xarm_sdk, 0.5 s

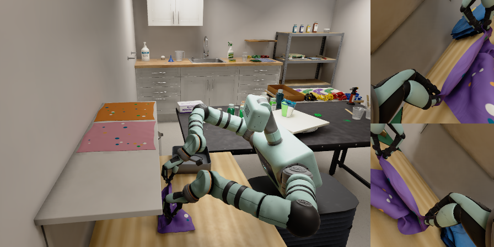R 641 48 860, 19 4 -98, 96 20 19, 0, tips 13 34 105, 17 45 106, 2 40 106. L 644 252 858, 19 -4 -98, -96 20 -19, 0, tips 12 -31 104, 19 -42 105, 2 -41 105. Base. Camera 673 964 1504, -11 -92 -38, -99 11 0
right.set_servo_cartesian([641.0, 48.1, 859.6, 168.8, 0.1, 102.0])
right.set_gripper_position(0)
right.move_thumb(12.7, 34.4, 105.4)
right.move_index(16.8, 44.7, 106.1)
right.move_middle(1.8, 39.7, 105.7)
left.set_servo_cartesian([643.9, 251.6, 857.7, -168.8, 0.2, -101.7])
left.set_gripper_position(0)
left.move_thumb(12.5, -30.9, 104.1)
left.move_index(18.8, -41.9, 105.4)
left.move_middle(2.2, -41.0, 105.5)
base.move(0.0, 0.0, 0.0)

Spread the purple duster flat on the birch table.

right.set_servo_cartesian([602.5, 49.5, 877.2, 167.9, -0.2, 104.8])
right.move_thumb(15.2, 58.5, 94.8)
right.move_index(16.5, 28.4, 99.0)
right.move_middle(4.0, 32.3, 101.4)
left.set_servo_cartesian([602.8, 252.7, 875.6, -168.2, 0.3, -105.2])
left.move_thumb(14.7, -51.2, 95.5)
left.move_index(15.6, -26.5, 97.6)
left.move_middle(3.9, -33.4, 101.2)
